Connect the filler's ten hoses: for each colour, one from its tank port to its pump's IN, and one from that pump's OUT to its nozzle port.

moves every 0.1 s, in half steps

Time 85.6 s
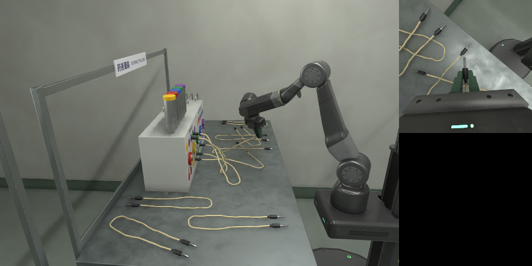C521 R574644605529592525565500424012e616548534

R454490486504438497500
R456490486504438497500
R456492486506438497500
R456492486506438497500
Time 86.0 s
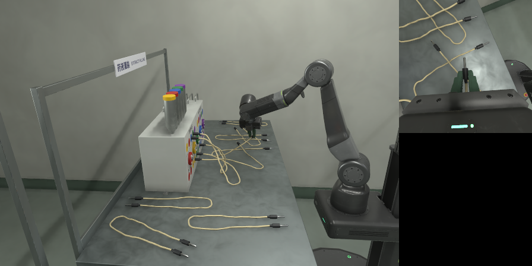C521 R564642602516591539593500463012e617546529

R454492486506438499500
R454496486506436501500
R456500486506436501500
R456500486506438501500
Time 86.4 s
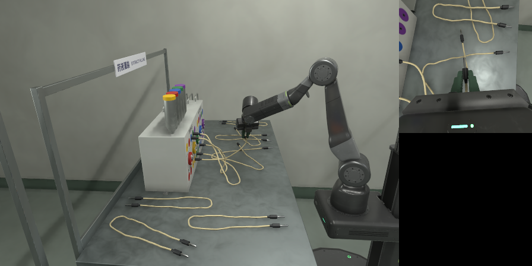C521 R553642600495588546599500511012e620544525

R454504486504438501500
R454506486504438501500
R456506486504438503500
R456506486504438503500
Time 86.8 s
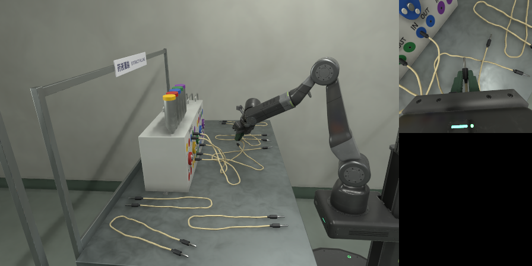C521 R543643597472587541583500556012e621544525

R456506486504438503500
R456506486505438505500
R458506486505440505500
R456506488503442504500
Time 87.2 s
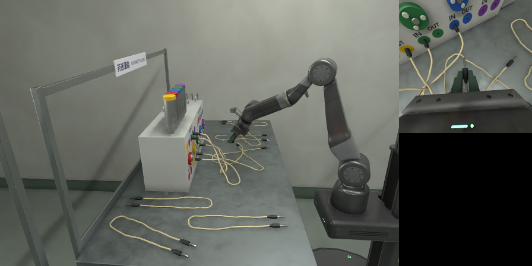C521 R533645594453584527549500587012e619545527

R450510489503444504500
R432524491501448504500
R417536497501456504500
R414542504501472504500
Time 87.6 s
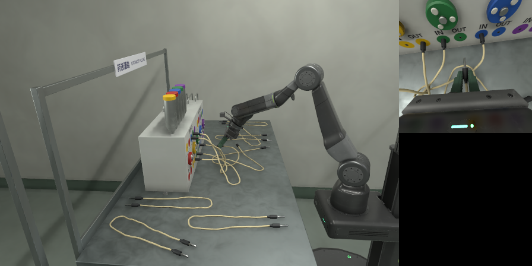C521 R516651593444582509516500599013e610551534

R422540504500488502500
R444528504
R468516502
R488506500
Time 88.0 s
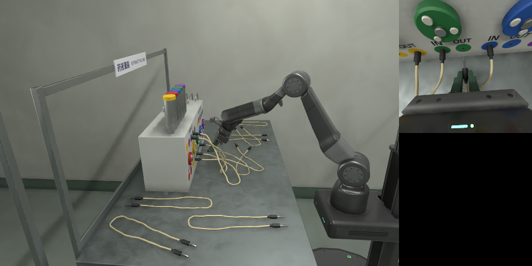C521 R505657594443582507513500599013e599558539

R498500498
hold
hold
R496492501
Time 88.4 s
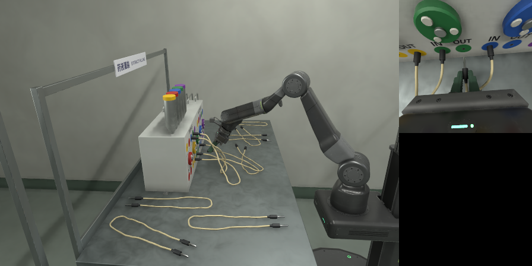C521 R505657594443582507513500599013e598559539

R488488502500500502500
R482488500
R480492501
R480494503
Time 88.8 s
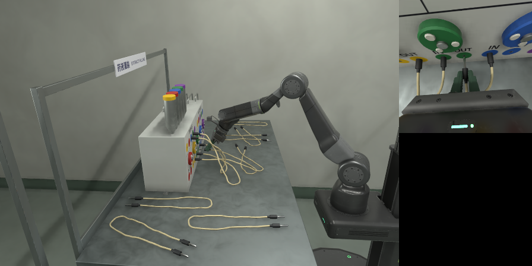C521 R500655595443582507513500599013e597560539

R480496503
R478496501502500502500
R472496504
R468496504501500506500
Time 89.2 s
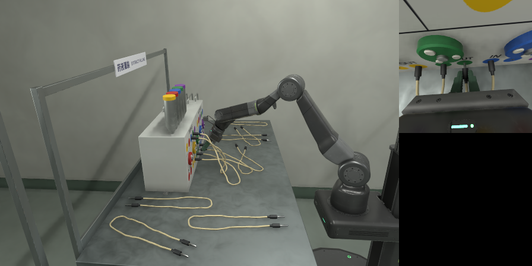C521 R496655595443582508513500599013e594562540

R464496505501502510500
R458496506503502506500
R454496506
R464496505501500510500
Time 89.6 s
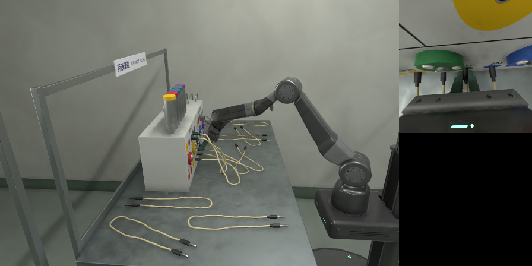C521 R492655596444582507513500599013e590565541

R467496507502500518500
R467496507504502514500
R471496506505502505500
R488496504502500502500
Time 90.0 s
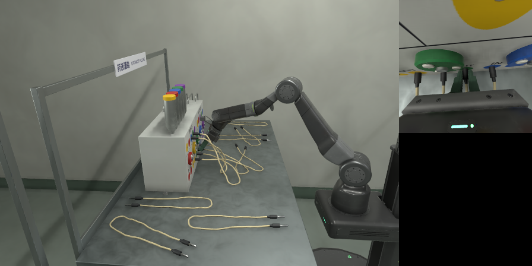C521 R492655596443582507514501599013e590565541

R506496499502500502500
R508496499502500502500
R508496497
hold
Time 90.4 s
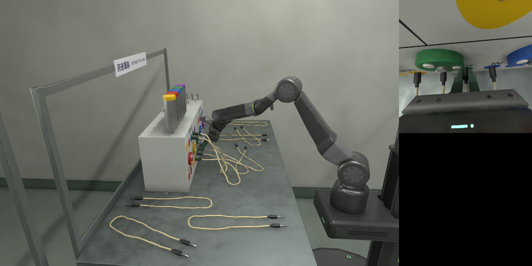C521 R492655596443581508514500599013e591564540

hold
R506496499500500500517
hold
R508496499
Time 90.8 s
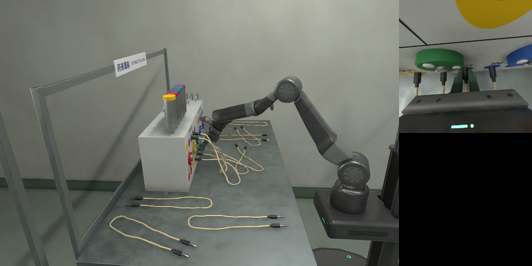C521 R492655596442581508514500599017e591564540

hold
hold
hold
R506496497
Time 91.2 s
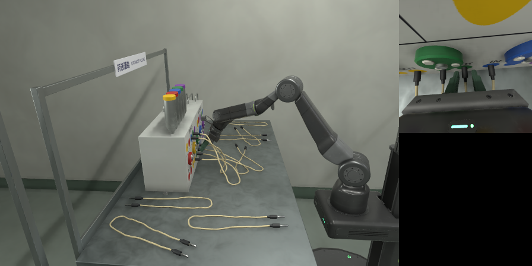C521 R493655596443581508514500599030e592564540

R518486496
R535470493
R555454492
R578444494499506496500
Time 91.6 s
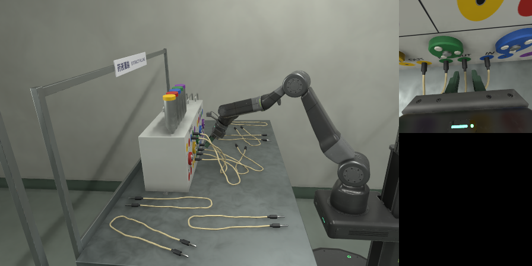C521 R501649595442581508514500599030e599558538

R593442500499514494500
R596452511499524492500
R592468524497534490500
R582484537494544487500
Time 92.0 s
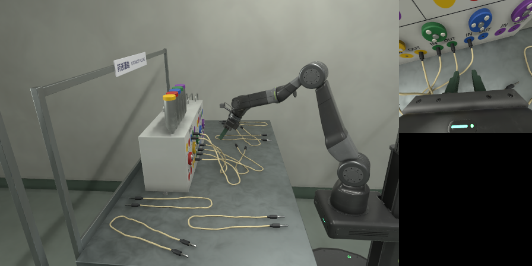C521 R523639599451585518535500594030e613549532

R575498544494552487500
R567506547494556487500
R563506550492556487500
R556508553490556487500
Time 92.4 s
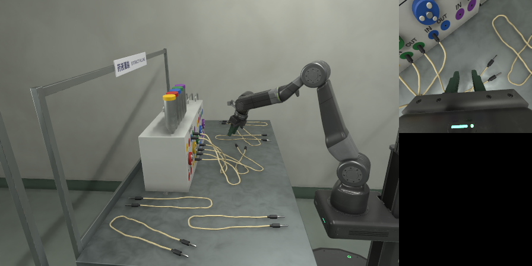C521 R538640610470591529570500571030e615548533

R546506556488558489500
R536506558487560492500
R528506559487560492500
R522512560487558494500
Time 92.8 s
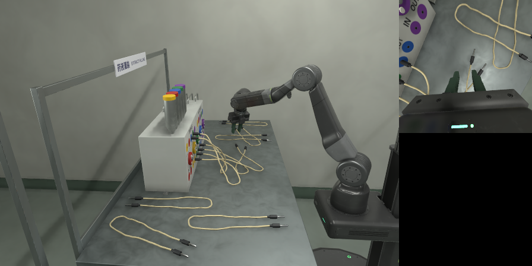C521 R545642623490595528594500533030e610553541

R518518558485558496500
R517530550486552498500
R511552535490538499500
R509556519496522499500
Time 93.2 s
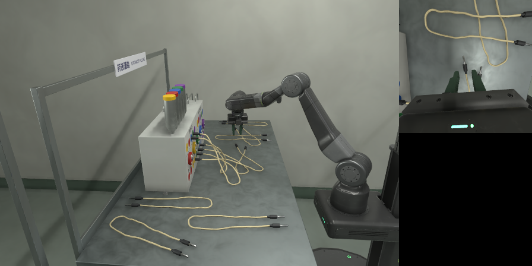C521 R548651633500598521600500499030e602562552

R503542506
R502522500
R502508498
hold
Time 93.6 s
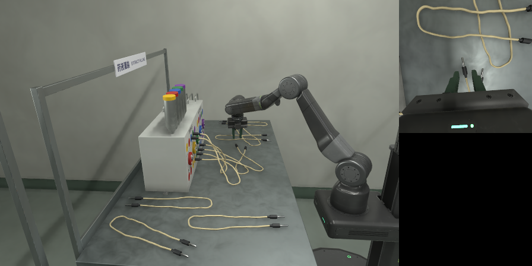C521 R548656634501598521600499498030e601564554

hold
R499502496510496501500
R499510496522494501500
R500520498536490501500
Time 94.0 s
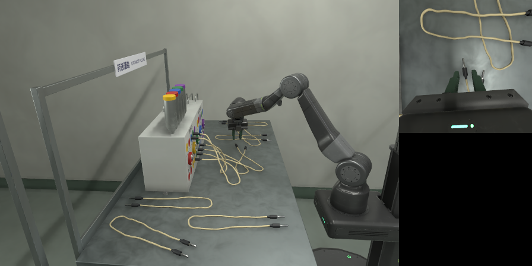C521 R548658634500595532600500501030e601563552

R500528498544488500500
R499534494541488503500
R497538494533490504500
R497534494518494502500
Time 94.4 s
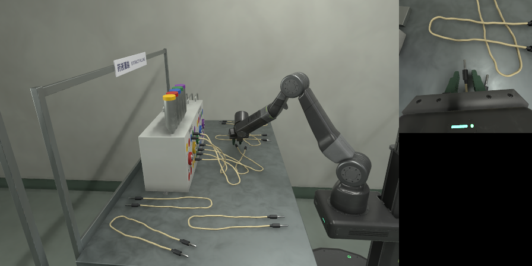C521 R547665634496583555600500508030e600561548

R499526496
R502512498
hold
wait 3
R502496500
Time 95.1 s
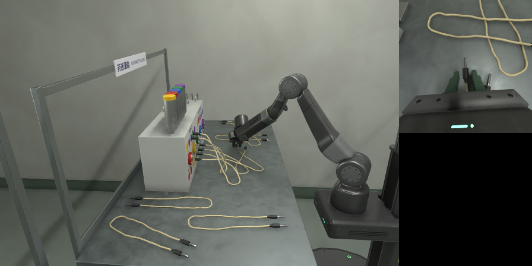C521 R547669633495582557600500509030e599563549

hold
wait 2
R502498500500500500470
hold
hold
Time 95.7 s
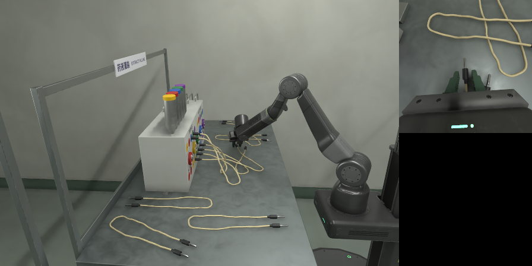C521 R547669633495582557600500509030e599563549

hold
hold
hold
R502490498
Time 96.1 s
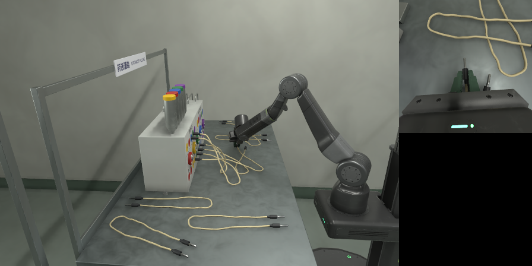C521 R547669633495582557600500509013e599563549

R502478498
R501452496
R499424494500496502500
R498406486500486500500
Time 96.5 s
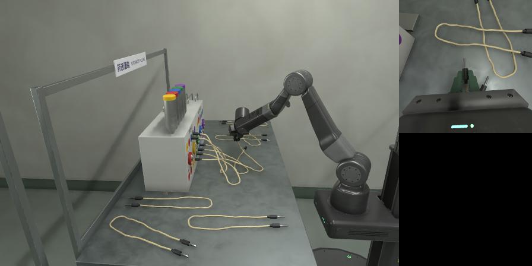C521 R547656633493582557599500512013e603558546

R496402472500474500500
R490412457500458500500
R487430445500446500500
R484446440500440500500
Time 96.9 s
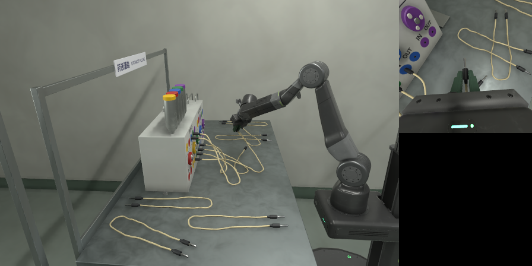C521 R544639623474582551589500545013e615549536

R480454438500438500500
R470456441500436498500
R462458443500436498500
R454458444498438500500
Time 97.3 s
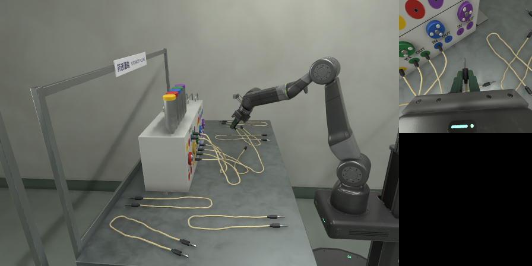C521 R538630612456582537563500577013e623544530

R446458447498440500500
R437462452500442500500
R424468458500448500500
R413476471500460500500
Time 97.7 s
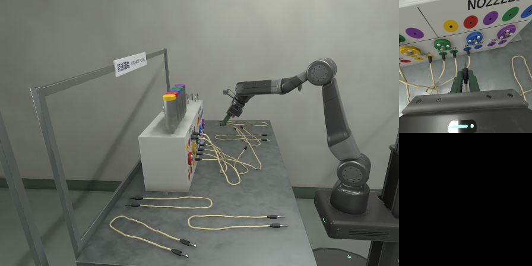C521 R521621600444582512522500598013e620545531

R410488488500476500500
R423498498500488500500
R450500501
R476498501
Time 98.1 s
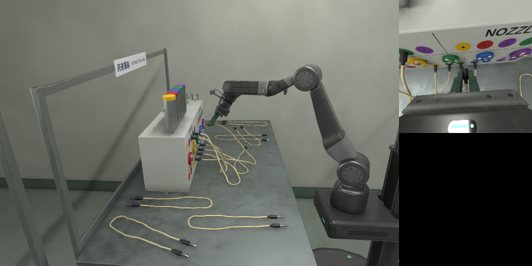C521 R506621600443582507513500599013e609552536

hold
R500498500
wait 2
R496492499500500502500
R490488499501500504500
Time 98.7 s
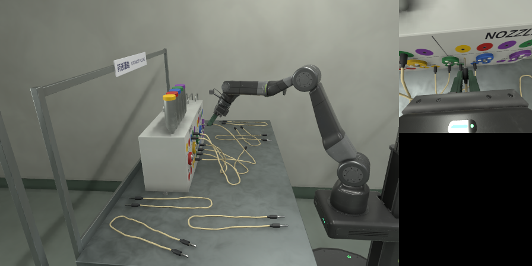C521 R505620600443582508513500599013e608552536

R484488498
R480492499
R480494501
R482496502
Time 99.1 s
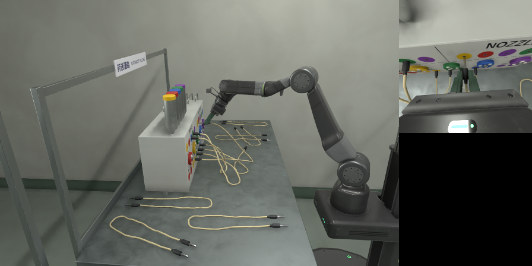C521 R501619601442581508513500599013e605554537

R478498503500500502500
R472496504
R470496504501500506500
R462496505503502510500
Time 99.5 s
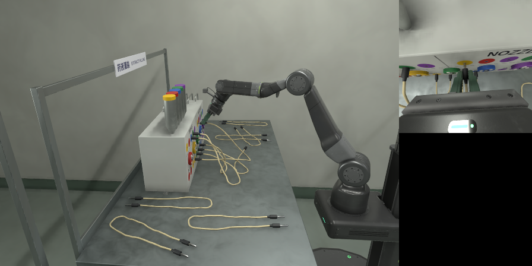C521 R496619601442581507513501599013e601557538

R456496506503502508500
R450496507
R453496508504502512500
R461496507504502518500
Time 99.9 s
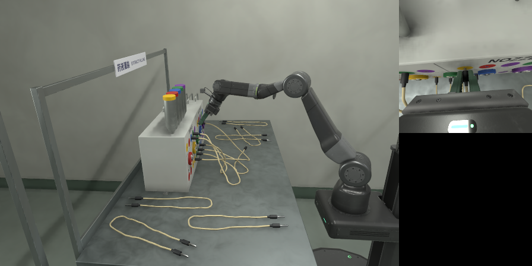C521 R493619602442581507513501599014e598559539

R470496504504500512500
R478496503503500504500
R498498500502502502500
R516498498502502500500
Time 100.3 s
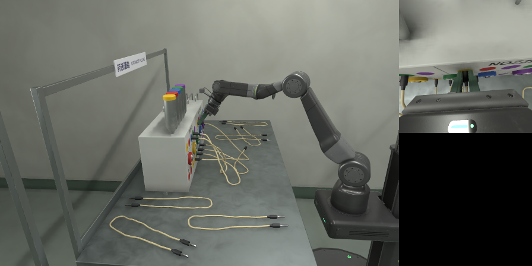C521 R492619602441580508513500599013e598559539

R518498496
R518498496
hold
hold
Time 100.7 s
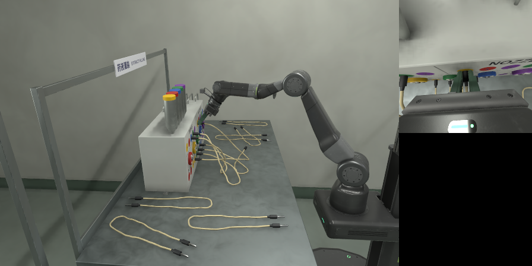C521 R492619602440579509514500599013e600557538

R518498496499498496517
hold
hold
R514494498499500496500
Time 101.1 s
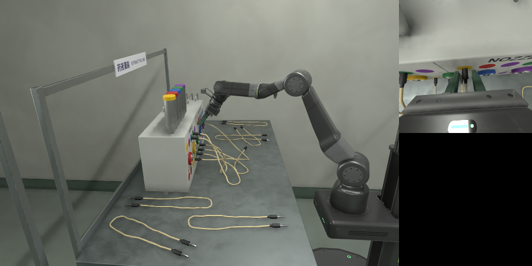C521 R494619602440580508513500599030e601557538

hold
hold
R505496495
R519488493
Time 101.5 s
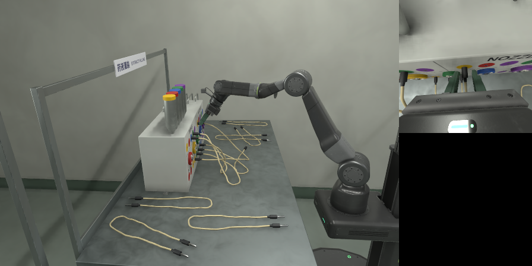C521 R495619602442581508513500599030e600557538

R542476494500502498500
R566466493499504496500
R584468495499514494500
R593482502497530490500
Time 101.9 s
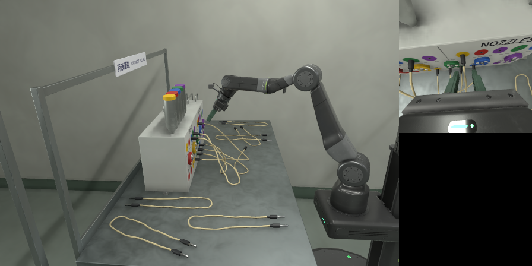C521 R508613601444582511519500598030e610550534

R590502510496544488500
R579522518496554488500
R569532521494558489500
R566536523492560489500
